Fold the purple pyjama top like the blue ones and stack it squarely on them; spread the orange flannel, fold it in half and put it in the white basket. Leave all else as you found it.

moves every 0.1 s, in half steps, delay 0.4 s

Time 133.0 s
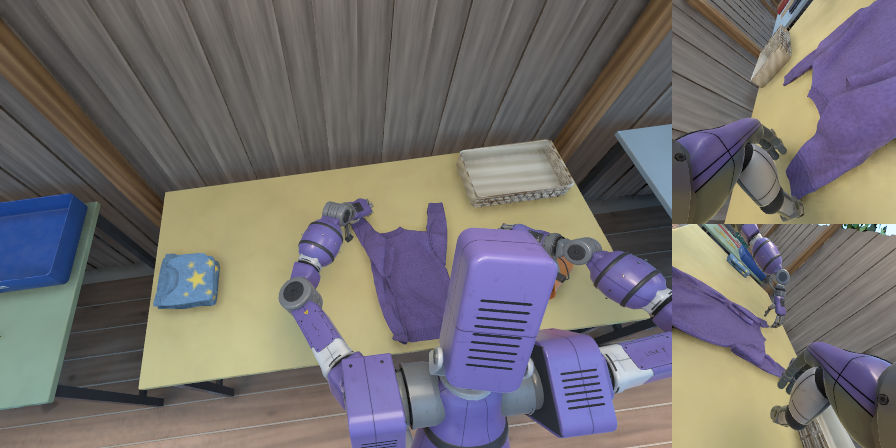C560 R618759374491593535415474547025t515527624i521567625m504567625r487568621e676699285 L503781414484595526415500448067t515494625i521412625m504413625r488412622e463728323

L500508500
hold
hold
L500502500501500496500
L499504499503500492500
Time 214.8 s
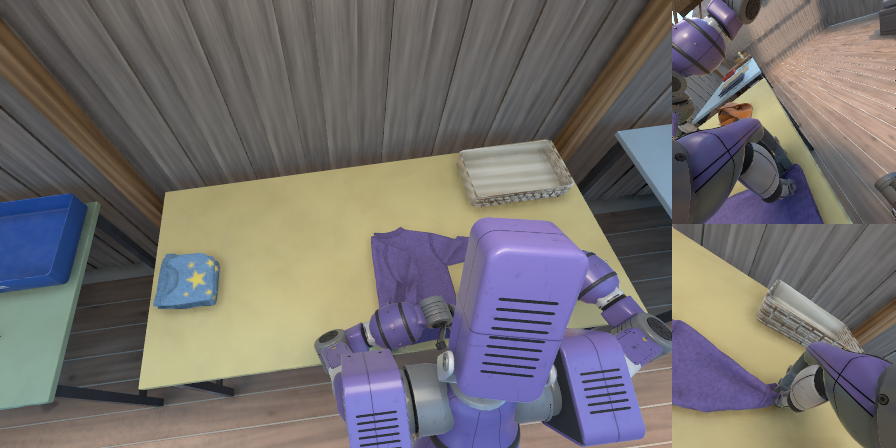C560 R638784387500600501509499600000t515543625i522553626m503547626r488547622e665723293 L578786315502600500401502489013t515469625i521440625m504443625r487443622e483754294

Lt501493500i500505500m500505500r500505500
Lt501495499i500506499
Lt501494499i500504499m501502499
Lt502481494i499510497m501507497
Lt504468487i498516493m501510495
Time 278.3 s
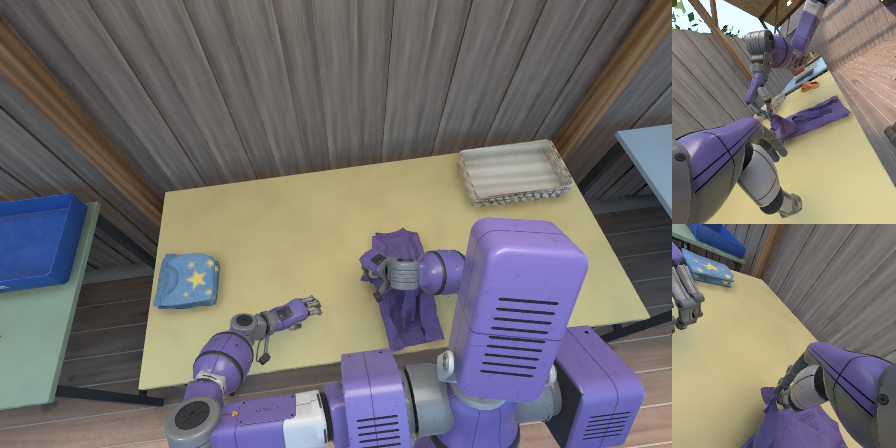C560 R512757350499600501443499582000t514547623i522554627m504545624r488547622e599728336 L463764320527595515419531450057t515489624i521417625m504417625r488417621e427679247

R546510478500530500500
R546510478499528499500e514514489
R544510480499528499500
R544510480499528499500
R529506486500520500500
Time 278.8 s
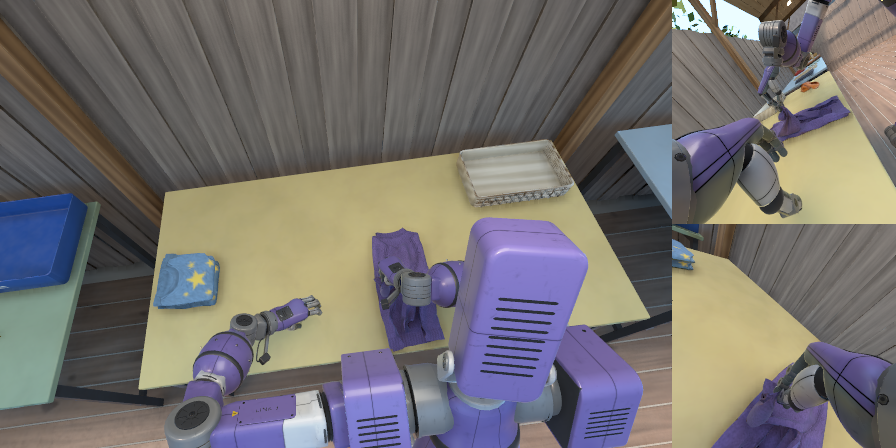C560 R524758345499600501467499595000t514548623i522554627m504545624r488547622e604732333 L463764320527595515419531450057t515489624i521417625m504417625r488417621e427679247

R511502495
hold
R500500500500500497500
hold
hold
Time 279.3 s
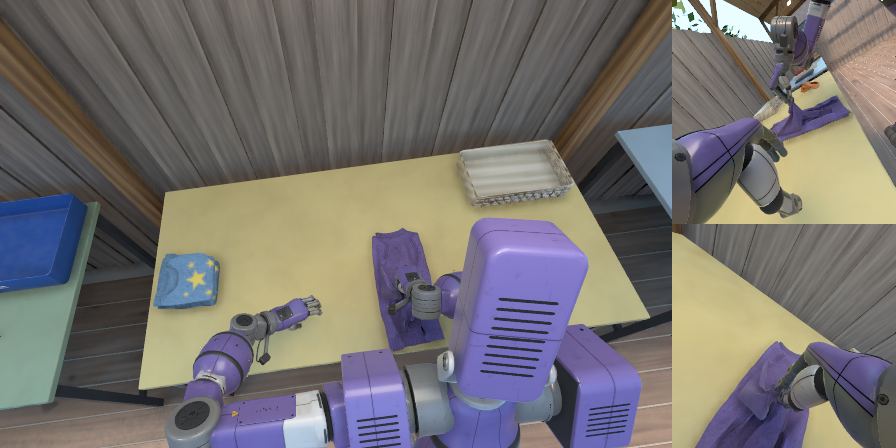C560 R534760340499600501489499599000t514548623i522554627m504545624r488547622e607737329 L463764320527595515419531450057t515489624i521417625m504417625r488417621e427679247

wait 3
R511510492500508500500e511472520
R524518485500516500500e518446539
R531522484500520500500e515440538
R530522482499522501500e508448531
R530520482499522501500e501452527
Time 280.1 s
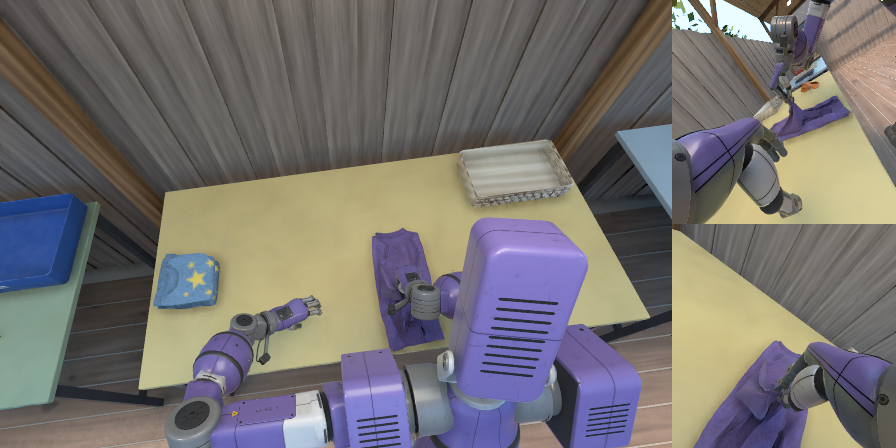C560 R534760340500600501489499599000t514548623i522554627m504545624r488547622e607737329 L463764320527595515419531450057t515489624i521417625m504417625r488417621e427679247

R530520482499522499500e497456523
R530520482499520499500e493462518
R529520481499520499500e493470515
R524522482499518499500e491482508
R519520485500514500500e491490505
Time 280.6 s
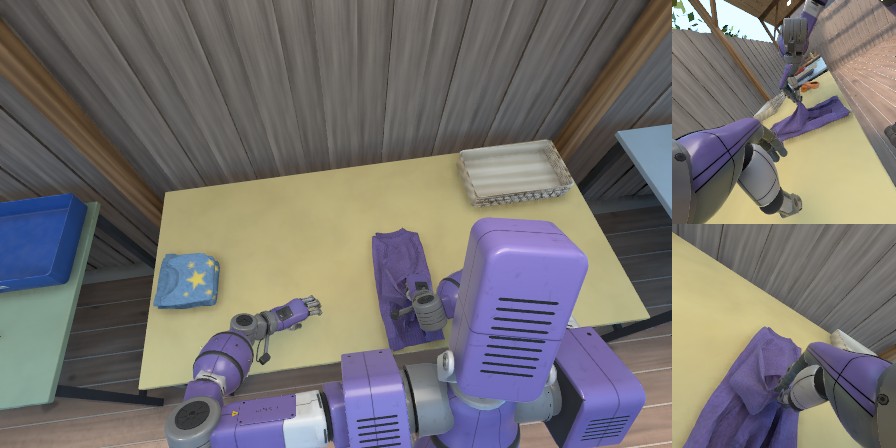C560 R542766335499600501509499600000t514548623i522554627m504545624r488547622e610721339 L463764320527595515419531450057t515489624i521417625m504417625r488417621e427679247

R514522486500512500500e491494503
R516522485499512499500e490498501
R516522485499514499500e490498501
R514520486500512500500e490502501
R509510492e496500501
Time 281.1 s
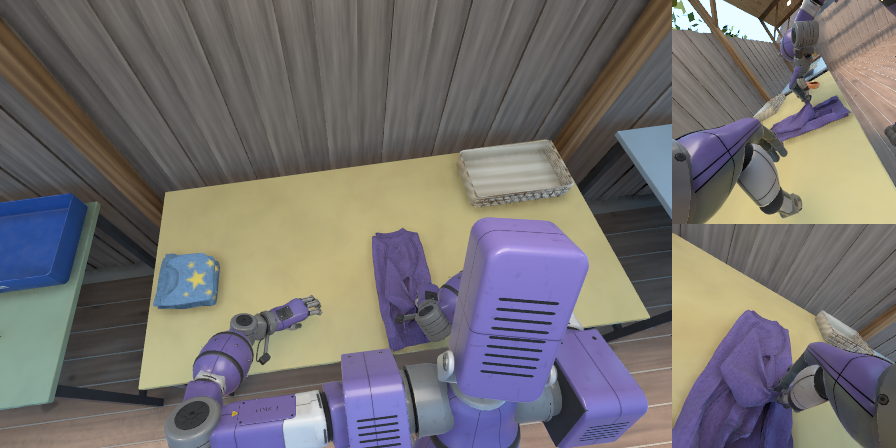C560 R549771331500600501524499597000t514548623i522554627m504545624r488547622e608716341 L463764320527595515419531450057t515489624i521417625m504417625r488417621e427679247

R503504497500502500500e499500501
hold
hold
R501504496
R502512490501498499500
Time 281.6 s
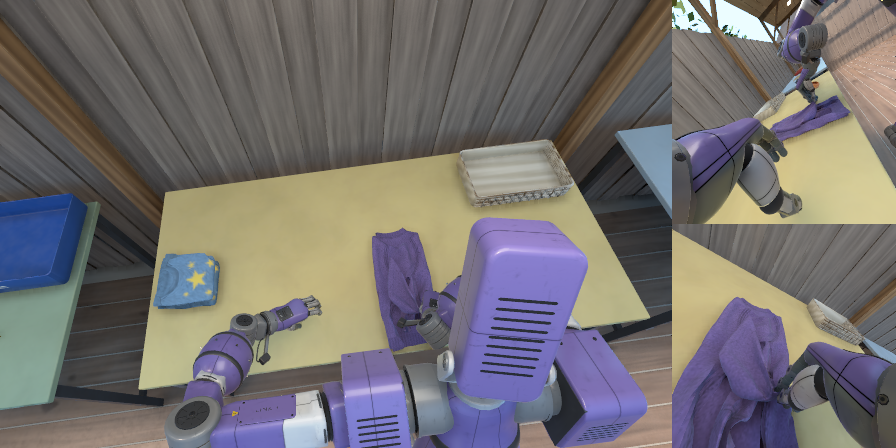C560 R552776327500600501533499594000t514548623i522554627m504545624r488547622e606716341 L463764320527595515419531450057t515489624i521417625m504417625r488417621e427679247

R502514487503496497500e487504498
R500514489504496499500e486500500
R502514490e489502500
R503514489503498500500e490504498
R502508493
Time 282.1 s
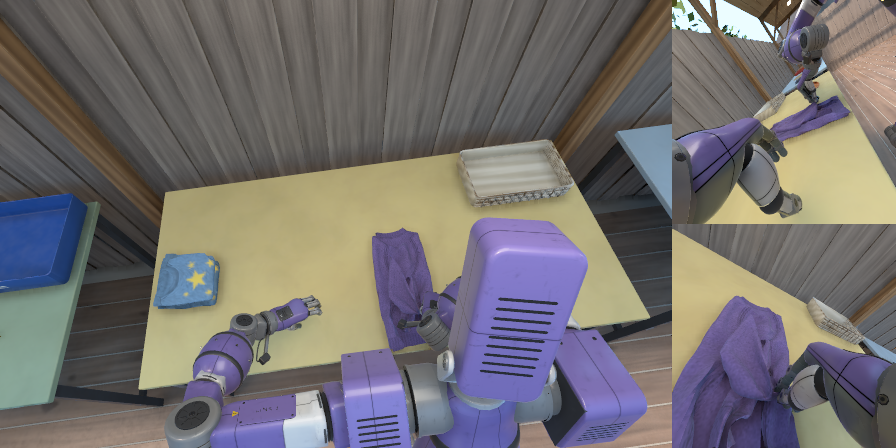C560 R552777326500600501533499594000t514548623i522554627m504545624r488547622e605717341 L463764320527595515419531450057t515489624i521417625m504417625r488417621e427679247

hold
hold
hold
hold
hold
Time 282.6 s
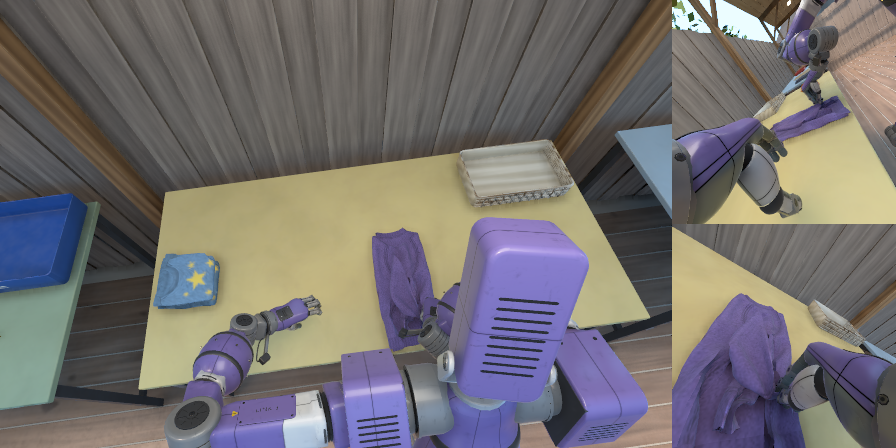C560 R553781324501600504530496595000t514548623i522554627m504545624r488547622e602717341 L463764320527595515419531450057t515489624i521417625m504417625r488417621e427678247

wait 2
Rt505529484
Rt503518491i497484493m500499498r499505500
Rt502496498i498500498m499510500r500510500
Rt501484501i499512500m500519502r499522502
Rt502480502i500514500m500519502r500516501
Rt501476502i500511498r500510499
Rt500489501i500504499m501506500
Rt500497500i500499499
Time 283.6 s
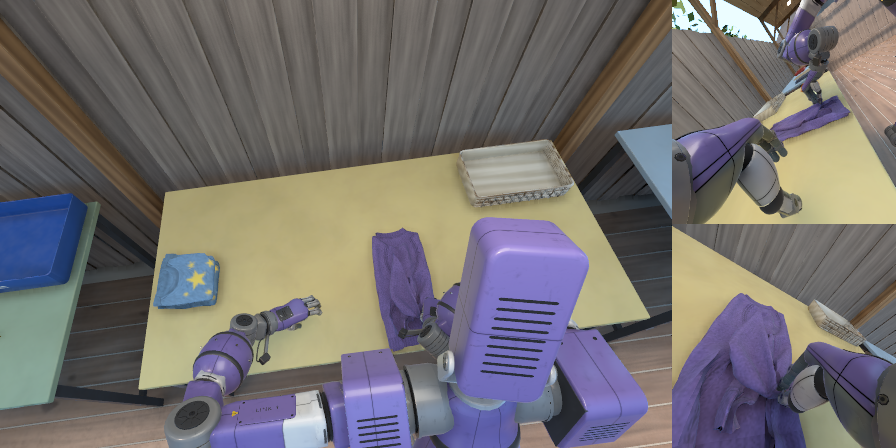C560 R553781324501600504530496595000t514547622i521557627m503548623r487554622e602717341 L463764320527595515419531450057t515489624i521417625m504417625r488417621e427678247

hold
Rm500501500
hold
hold
hold
hold
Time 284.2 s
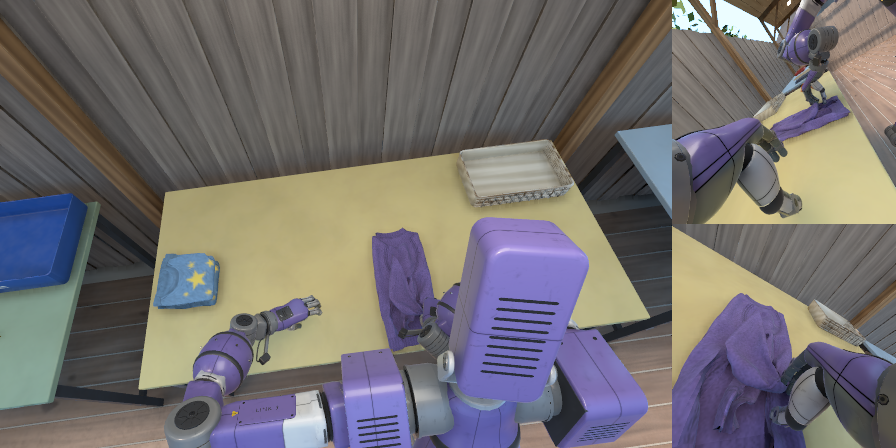C560 R553781324501600504530496595025t515526624i521567625m504567625r487567621e602717341 L463764320527595515419531450057t515489624i521417625m504417625r488417621e427678247

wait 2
R506498503500498500500t500494500i500506500m500506500r500506500
R514494506t500489500i500511500m500512500r500512500
R517494506500496500500t500488500i500512500m500513500r500512500
R515494507i500508500r500508500
R515494507500498500500i500504500
R517494509500496500500m500501500
R520490512500492500500
R524488519500490500500
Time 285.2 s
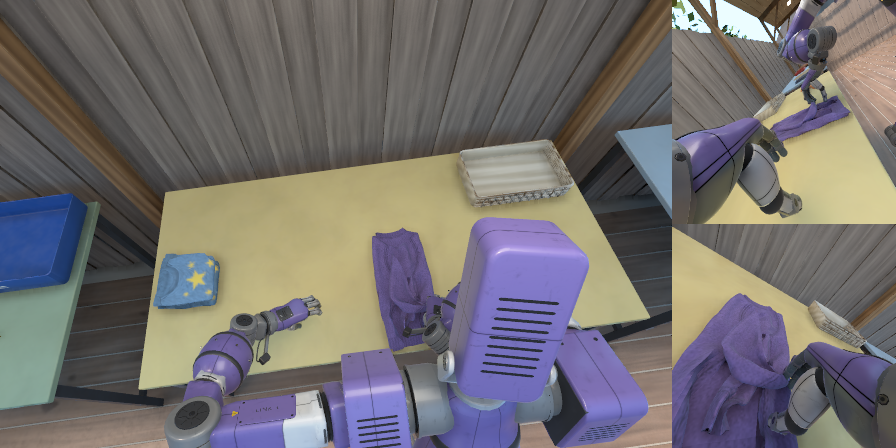C560 R555780325501600504528496596047t515516624i521578625m504579625r487579621e605716341 L463764320527595515419531450057t515489624i521417625m504417625r488417621e427678247

R524488522500490500500e534462506
R525486523500488500500
R524486522499488499500
R525488523500488500500
R525488523500490500500
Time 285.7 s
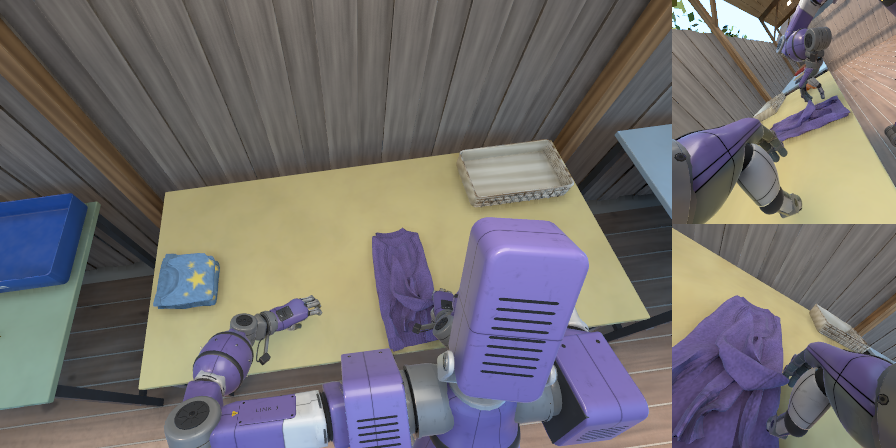C560 R561777328500600504522496597052t515514624i521580625m504581625r487580621e613711342 L463764320527595515419531450057t515489624i521417625m504417625r488417621e427678247

R525486523500488500500
R523484530501486499500
R523482539503484500500
R522478546503482500500e568472470
R523480544503482500500e574484462
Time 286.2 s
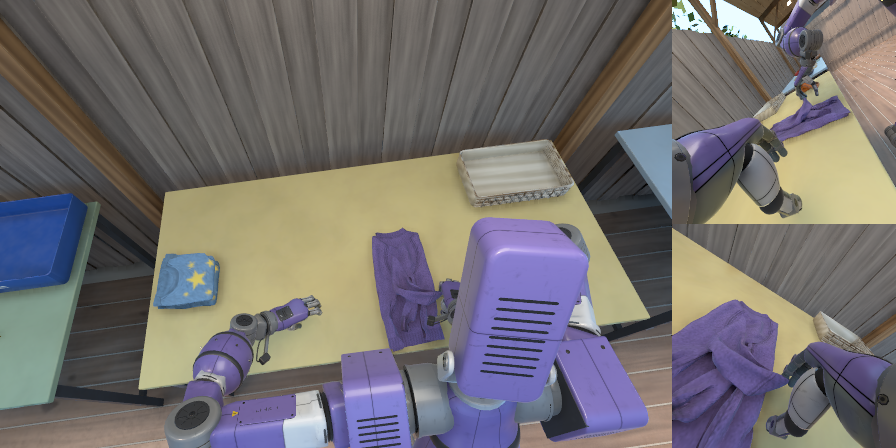C560 R567774334500600504512496599052t515513624i521580625m504581625r487580621e624701342 L463764320527595515419531450057t515489624i521417625m504417625r488417621e427679247

R522480546504482501500e569488459
R520480541504482501500e560490459
R514488526e537496472
hold
R500500500500500500500
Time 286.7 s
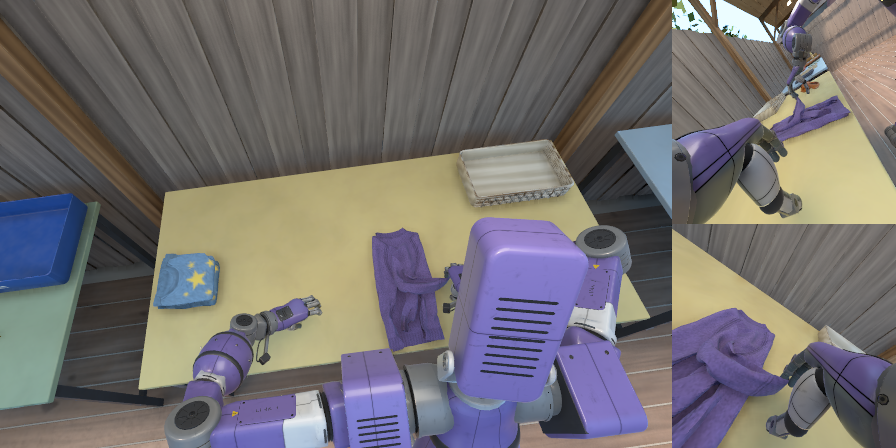C560 R574768347499600506494494600052t515513624i521580625m504581625r487580621e644692333 L463764320527595515419531450057t515489624i521417625m504417625r488417621e427679247

hold
R500500500
hold
hold
hold
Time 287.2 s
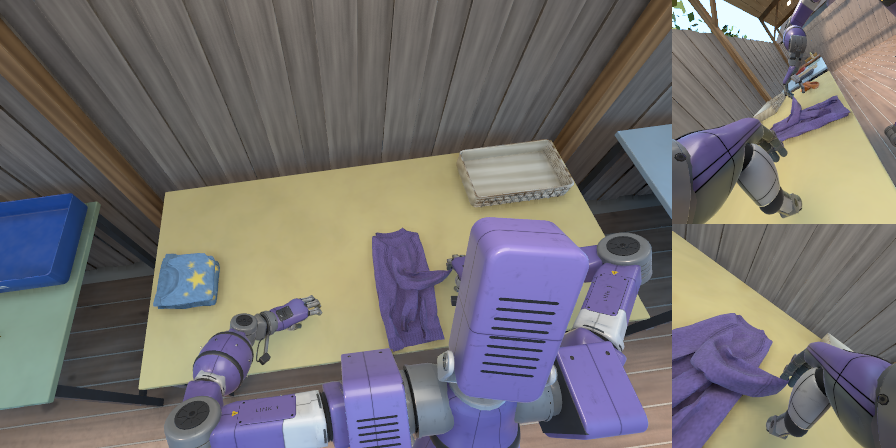C560 R576767350499600507489493599052t515513624i521580625m504581625r487580621e649691330 L463764320527595515419531450057t515489624i521417625m504417625r488417621e427678247

R490504484499504499500
R481506469497510500500
R475506463494512500500
R475506463494510500500
R475508463494510500500
R477508464496512499500e453524526
R477508464496512499500e447524523
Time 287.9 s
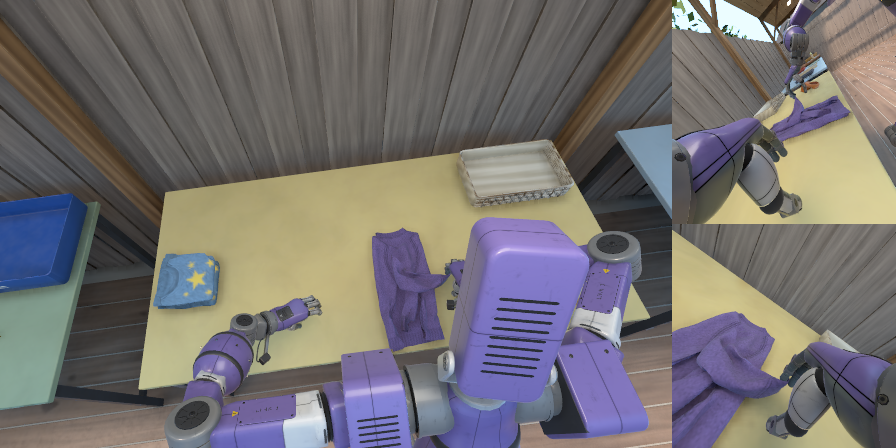C560 R573767346499600506494494600052t515513624i521580625m504581625r487580621e645693332 L463764320527595515419531450057t515489624i521417625m504417625r488417621e427678247

R474506464494512500500e449528519
R477506467496510501500e454528513
R479510470497510500500
R479510473497510500500
R478510474496508501500
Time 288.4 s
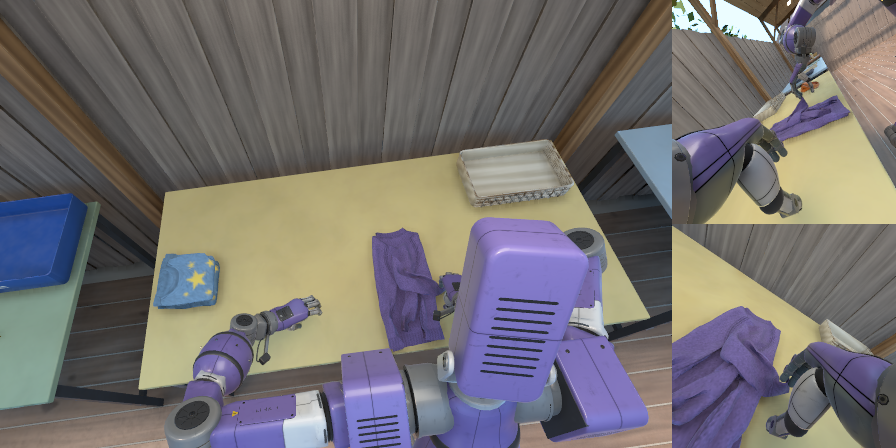C560 R567769336500600501504499600052t515513624i521580625m504581625r487580621e633700338 L463764320527595515419531450057t515489624i521417625m504417625r488417621e427678247

R478510474496508501500
R476510473497510500500
R478510474497510500500e458524502
R478510474496508501500e456512503
R481512471494510500500e455506505
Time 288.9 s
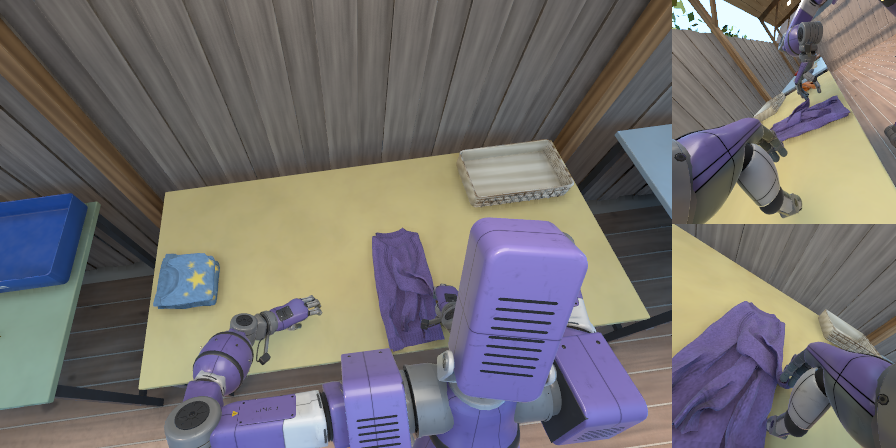C560 R561772328499600498513502599052t515513624i521580625m504581625r487580621e622708341 L463764320527595515419531450057t515489624i521417625m504417625r488417621e427679247

R482514473494510500500e458516499
R482516473496510501500e466526494
R485516473496510501500e472530491
R489510483e482518493
R497504494500502500500e494506497
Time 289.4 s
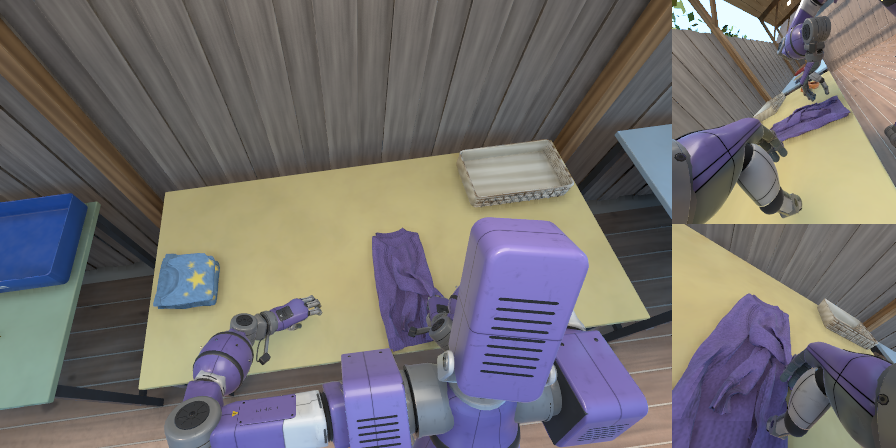C560 R555775320498600494523506597052t515513624i521580625m504581625r487580621e610714342 L463764320527595515419531450057t515489624i521417625m504417625r488417621e427678247

R500500500500502500500
hold
hold
hold
R502492523501492499500t500497500i500502500m500502500r500503500
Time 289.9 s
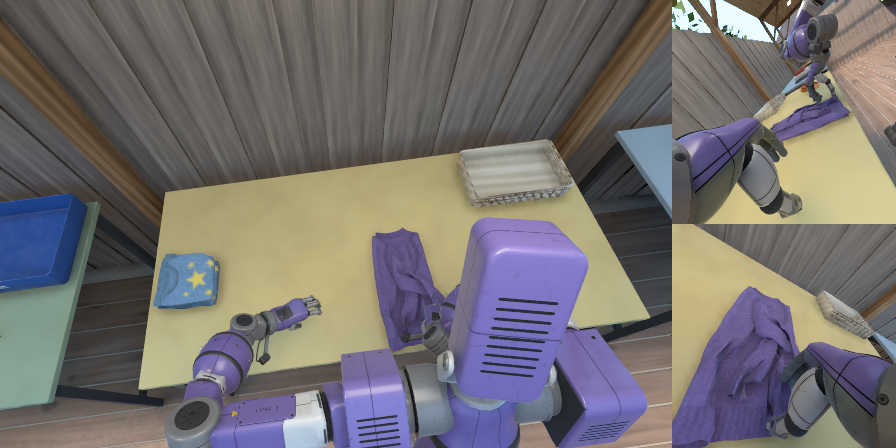C560 R552777316498600492528508596052t515513624i521580625m504581625r487580621e604719340 L463764320527595515419531450057t515489624i521417625m504417625r488417621e427678247

R503486544504484499500t500494500i500506500m500506500r500506500
R503482555506480500500m500505500
R502484551504480499500e532450513
R504488538503476500500m500501500e532452511
R507492527501472501500
R508496520500470500500
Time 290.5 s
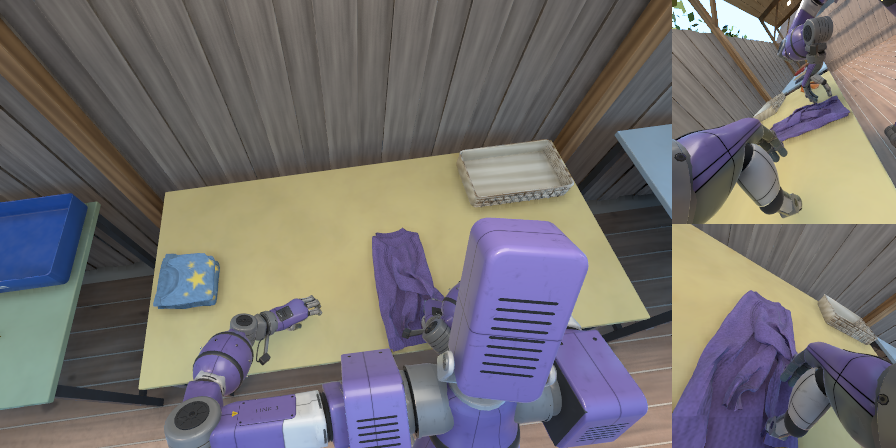C560 R552776320499600493523507597056t515511624i521582625m504583625r487583621e607715342 L463764320527595515419531450057t515489624i521417625m504417625r488417621e427679247

R509496521500470500500
R508496520501470501500
R508494520501468501500e540462495
R508494520500468500500e538460494
R508494520500470500500e537466489
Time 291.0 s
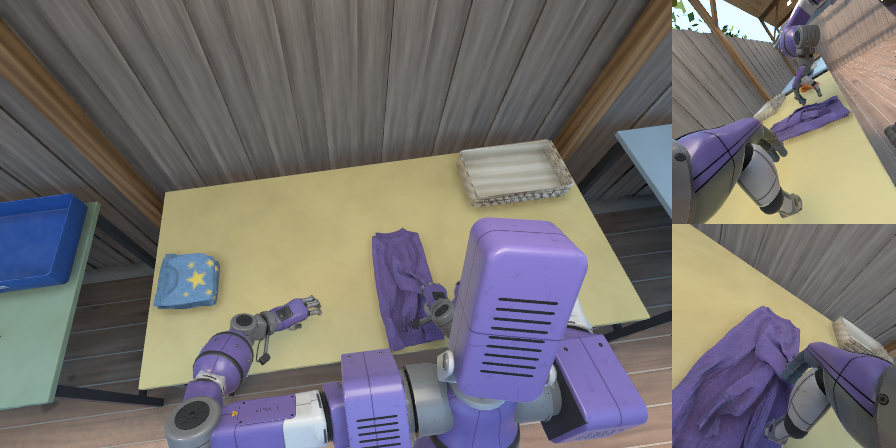C560 R554773330500600495500505600063t515508624i521586625m504586625r487586621e616703344 L463764320527595515419531450057t515489624i521417625m504417625r488417621e427679247

R509494521501470501500e538470485
R508496520501470501500
R508496520500470500500
R507496519500472500500
R505496511500482500500e526496486
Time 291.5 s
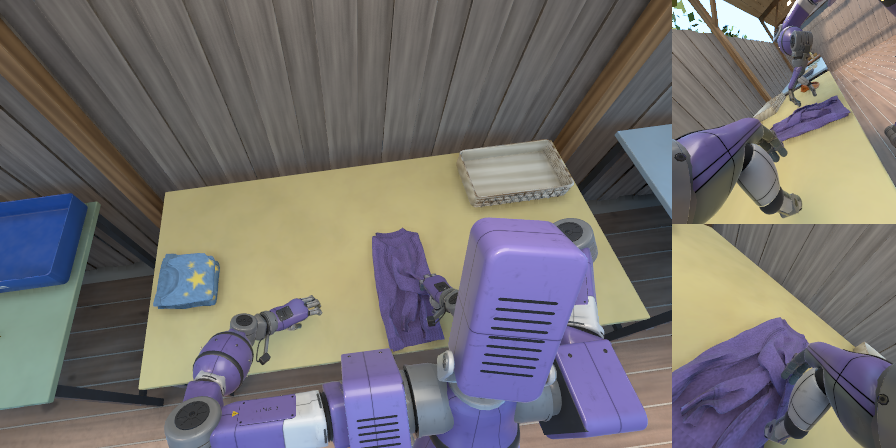C560 R556772336501600496471504595063t515508624i521586625m504586625r487586621e627694342 L463764320527595515419531450057t515489624i521417625m504417625r488417621e427678247

Re513504493
hold
hold
hold
R500502500
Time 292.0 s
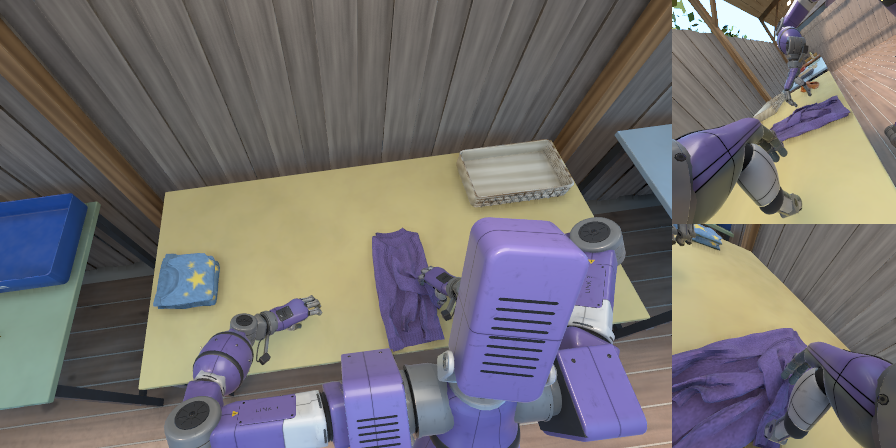C560 R558771340502600497448503585063t515508624i521586625m504586625r487586621e636688338 L463764320527595515419531450057t515489624i521417625m504417625r488417621e427679247

R500504497499496499500e503508497
R497506494497492497500e506514497
R497506491494490494500e507520496
R496508487493486493500e510528493
R495508483490480493500e513532490
R495510480489476494500e516536488
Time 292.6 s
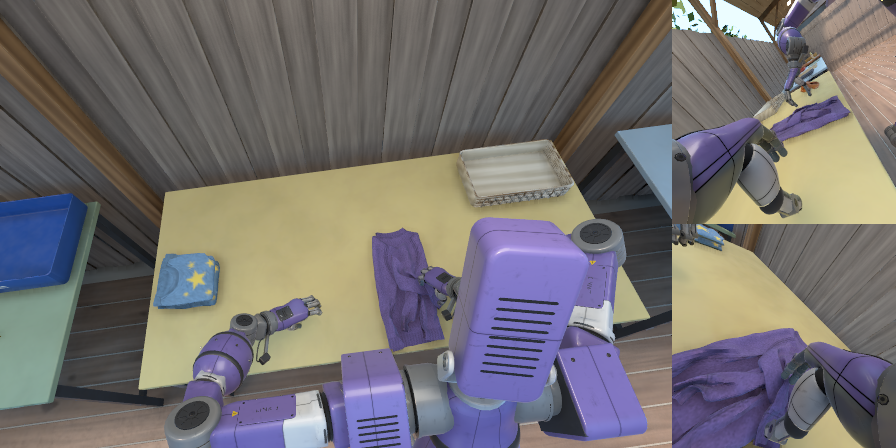C560 R558771340502600497447504585063t515508624i521586625m504586625r487586621e637689338 L463764320527595515419531450057t515489624i521417625m504417625r488417621e427678247

R496510482487474496500e519542482
R496508482487470496500e522544479
R498506480487466498500e520546475
R499506482487464501500e525546471
R502504484487464504500e527546468
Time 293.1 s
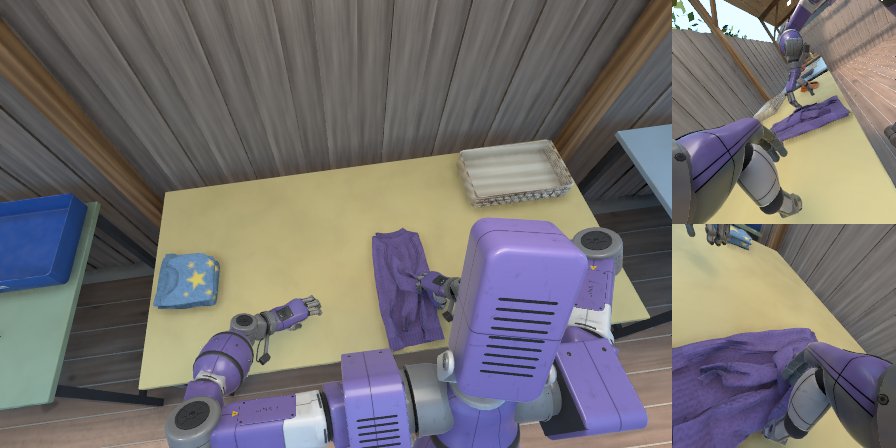C560 R557773336509599490435514575063t515508624i521586625m504586625r487586621e639697336 L463764320527595515419531450057t515489624i521417625m504417625r488417621e427679247

R504500487489462508500e528546462
R509498492491462514500e528542460
R511496497495464518500e529536458
R513496502498466518500e526532458
R514494506502468520500e525528457
